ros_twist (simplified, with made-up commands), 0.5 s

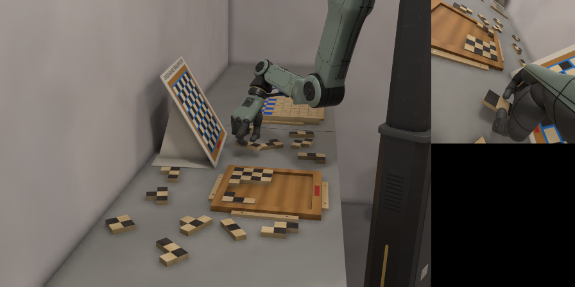R 472 -75 39, 0 4 -100, -2 100 4, 12, tips 22 34 129, 23 77 131, 8 53 78, -13 51 70. Base. Camera -549 1293 660, 61 -72 -34, -76 -65 0

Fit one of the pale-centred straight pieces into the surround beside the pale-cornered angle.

twist: {linear: {x: -0.113, y: 0.191, z: 0.027}, angular: {x: 0.01, y: 0.01, z: 0.00}}
gripper: {position: 0.000}
thumb: {thumb_x: 0.002, thumb_y: 0.004, thumb_z: -0.002}
index: {index_x: 0.002, index_y: -0.005, index_z: -0.002}
middle: {middle_x: 0.000, middle_y: 0.002, middle_z: -0.002}
ring: {ring_x: 0.000, ring_y: 0.001, ring_z: -0.002}
cmd_vel: {linear: {x: 0.000, y: 0.000}, angular: {z: 0.000}}
